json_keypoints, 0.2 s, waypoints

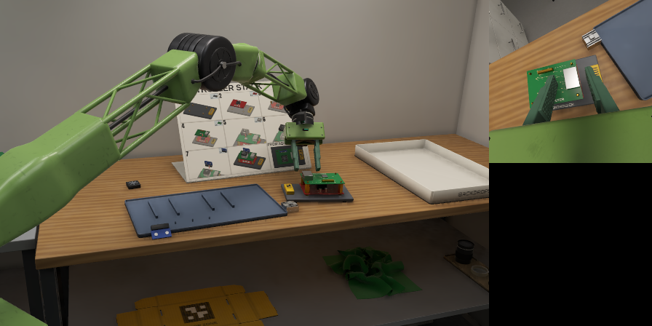R 1006 -175 899, -54 -43 -72, -63 78 0, 50. Base. Camera -244 -797 1402, 78 52 -33, 56 -83 2
{"arm": {"points": [1070.7, -123.2, 985.0, 1027.4, -202.4, 898.5, 983.6, -147.7, 898.7]}, "base": [0.0, 0.0, 0.000]}

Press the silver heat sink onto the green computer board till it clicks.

{"arm": {"points": [1076.6, -118.6, 1002.6, 1033.2, -197.9, 916.2, 989.4, -143.2, 916.4]}}
